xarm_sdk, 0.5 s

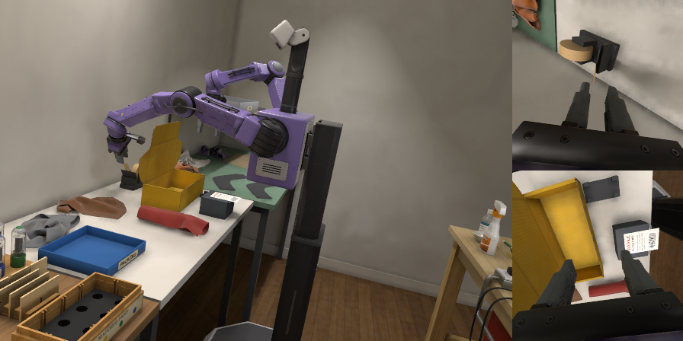R 378 -106 312, 0 0 -100, -100 0 0, 65. L 687 12 155, 17 -61 -77, 0 78 -62, 25. Base. Camera -161 1491 554, 19 -96 -22, -96 -23 17
right.set_servo_cartesian([378.2, -106.0, 312.1, -179.9, 0.2, -89.8])
right.set_gripper_position(586)
left.set_servo_cartesian([687.4, 12.5, 154.6, -141.2, 7.8, -174.0])
left.set_gripper_position(222)
base.move(0.0, 0.0, 0.0)

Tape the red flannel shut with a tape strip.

right.set_servo_cartesian([378.0, -105.7, 312.1, -179.9, 0.2, -89.8])
left.set_servo_cartesian([688.7, 0.0, 150.4, -141.0, 7.9, -173.9])
